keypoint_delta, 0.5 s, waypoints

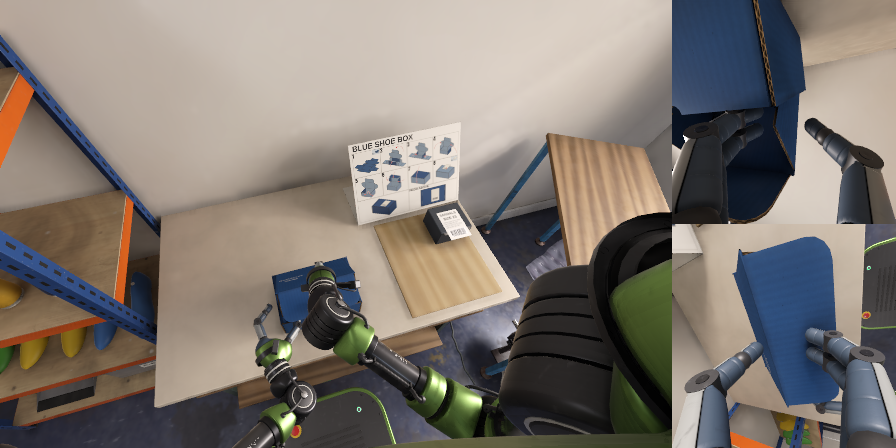R -37 755 309, -5 94 33, 14 33 -93, 47, tips 0 -32 146, 12 32 147, -12 32 147. L -154 848 281, 1 20 98, -97 -24 6, 45, tips 0 32 145, 12 -31 147, -12 -30 146. Base. Head -16 56. Camera 972, 0 83 56, 100 0 0

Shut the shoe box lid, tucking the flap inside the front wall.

R500501501501501496499498504t500500500i500500500m500496500 L479470473505545492516529485t500501500i500499500m500500500 E500500
